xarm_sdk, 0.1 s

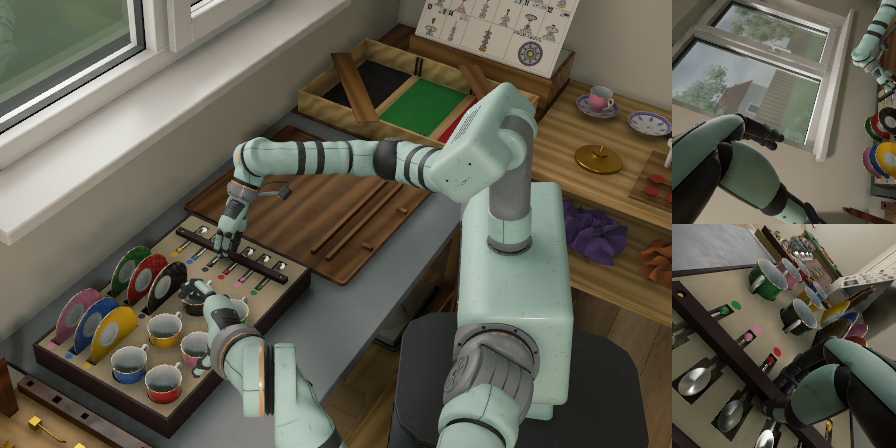R 569 -266 65, 4 2 -100, 36 93 4, 14, tips 13 28 105, 16 54 105, 4 54 105. L 471 310 451, 59 -26 -77, -30 81 -50, 81, tips 13 10 103, 18 -89 104, 3 -90 105. Camera 241 1026 1259, 7 -77 -64, -99 -15 7
right.set_servo_cartesian([569.2, -266.3, 65.3, 178.0, 1.8, 158.9])
right.set_gripper_position(149)
right.move_thumb(13.0, 27.6, 104.6)
right.move_index(16.1, 54.3, 105.2)
right.move_middle(4.2, 54.3, 105.5)
left.set_servo_cartesian([470.8, 310.2, 451.3, -146.7, 23.3, -145.0])
left.set_gripper_position(850)
left.move_thumb(12.7, 10.4, 103.3)
left.move_index(17.8, -89.1, 104.2)
left.move_middle(3.4, -89.6, 105.2)

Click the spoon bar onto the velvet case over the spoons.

right.set_servo_cartesian([568.9, -266.4, 65.2, 178.0, 1.8, 158.9])
right.set_gripper_position(200)
right.move_thumb(13.0, 23.0, 104.6)
right.move_index(16.1, 57.8, 105.2)
right.move_middle(4.2, 57.8, 105.5)
left.set_servo_cartesian([470.8, 310.0, 451.2, -146.6, 23.2, -145.0])
left.move_thumb(12.7, 10.3, 103.3)
left.move_index(17.8, -89.0, 104.3)
left.move_middle(3.4, -89.5, 105.3)
